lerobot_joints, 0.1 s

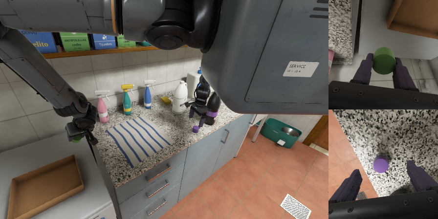R joints 68 3 -112 66 -57 -11 -140, 454 1 948, 2 4 -100, 91 41 4, 94. L joints 56 99 -124 112 3 -46 117, 220 636 1024, 32 53 -79, -68 70 19, 42. Torso joints 672. Base. Camera -313 271 1513, 84 -6 -53, -5 -100 5
{"right_j1.pos": 68.2, "right_j2.pos": 3.3, "right_j3.pos": -112.2, "right_j4.pos": 66.4, "right_j5.pos": -57.5, "right_j6.pos": -11.3, "right_j7.pos": -140.3, "right_grip.pos": 100, "left_j1.pos": 56.1, "left_j2.pos": 98.9, "left_j3.pos": -123.9, "left_j4.pos": 111.7, "left_j5.pos": 3.3, "left_j6.pos": -46.0, "left_j7.pos": 117.3, "left_grip.pos": 45, "t1.pos": 671.7, "forward.pos": 0.0, "left.pos": 0.0, "turn_left.pos": 0.0}

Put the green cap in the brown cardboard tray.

{"right_j1.pos": 67.9, "right_j2.pos": 1.4, "right_j3.pos": -113.3, "right_j4.pos": 62.8, "right_j5.pos": -59.2, "right_j6.pos": -9.2, "right_j7.pos": -142.3, "right_grip.pos": 100, "left_j1.pos": 54.4, "left_j2.pos": 99.6, "left_j3.pos": -124.3, "left_j4.pos": 103.1, "left_j5.pos": -2.7, "left_j6.pos": -29.3, "left_j7.pos": 120.9, "left_grip.pos": 34, "t1.pos": 671.7, "forward.pos": 0.0, "left.pos": 0.0, "turn_left.pos": 0.0}
